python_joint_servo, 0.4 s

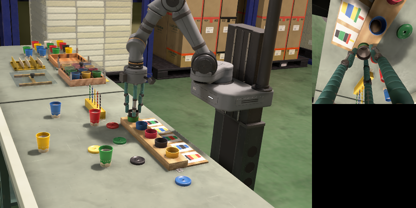R joints -31 63 24 129 -8 31 -19, 438 -68 76, 0 0 -100, 34 94 0, 46. Torso joints 786. Base. Camera 1111 1427 706, -44 -83 -34, -89 44 6
arm.servo_j([-0.547, 1.096, 0.412, 2.256, -0.142, 0.541, -0.337])
arm.gripper.move(0.046)
torso.move(0.786)
base.move(0.000, 0.000, 0.000)

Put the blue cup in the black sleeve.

arm.servo_j([-0.552, 1.097, 0.416, 2.257, -0.155, 0.534, -0.319])
arm.gripper.move(0.064)
